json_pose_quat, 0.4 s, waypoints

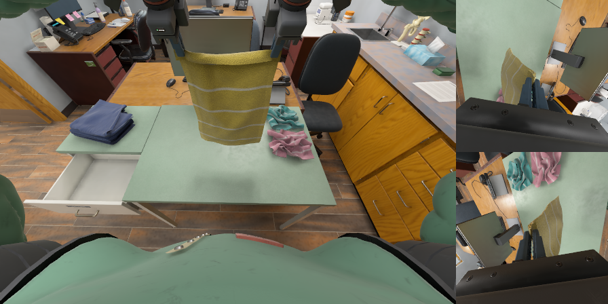R 593 -128 1334, 44 -1 -90, -90 2 -44, 6. L 598 128 1335, 44 -1 -90, 90 -2 44, 4. Base. Head 0 54. Camera 136 0 1510, 58 0 -82, 0 -100 0
{"right": {"position": [0.593, -0.128, 1.334], "rotation": [0.158, -0.682, 0.695, -0.165], "gripper": 0.006}, "left": {"position": [0.598, 0.128, 1.335], "rotation": [0.163, 0.696, 0.681, 0.159], "gripper": 0.004}, "base": [0.000, 0.000, 0.000], "head": [-0.002, 0.949]}

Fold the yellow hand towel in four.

{"right": {"position": [0.603, -0.055, 1.338], "rotation": [0.166, -0.679, 0.693, -0.173], "gripper": 0.007}, "left": {"position": [0.608, 0.201, 1.337], "rotation": [0.172, 0.694, 0.679, 0.167], "gripper": 0.002}, "base": [0.000, 0.000, -0.001]}
